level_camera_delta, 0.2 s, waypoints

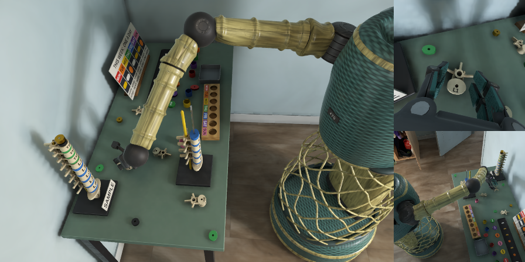R -366 1010 706, -43 77 48, 74 -1 67, 58. Base. Camera 1063, -5 77 64, 100 7 0

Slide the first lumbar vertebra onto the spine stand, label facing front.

R498518502499499500500
